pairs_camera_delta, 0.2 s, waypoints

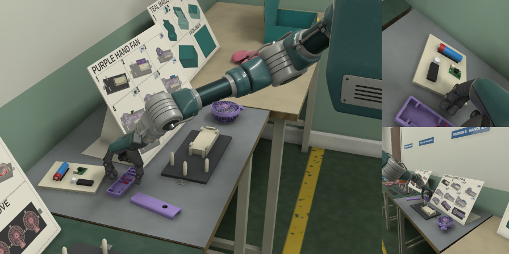R -165 124 1381, -1 88 47, -91 -20 36, 54, tips 15 12 124, 24 81 125, 6 82 125, -10 40 66, -21 39 60. Base. Camera 783, 1 -88 -47

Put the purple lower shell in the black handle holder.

position x=+0 y=+8 z=+3 rotation rx=-0.1 ry=+0.0 rz=+0.1 grip=-6 thumb thumb_x=+0 thumb_y=+5 thumb_z=+0 index index_x=+0 index_y=-5 index_z=+0 middle middle_x=+0 middle_y=-5 middle_z=+0 ring ring_x=+0 ring_y=+0 ring_z=+0 little little_x=+0 little_y=-1 little_z=+1 | base forward=+0 left=-1 turn_left=+0.0
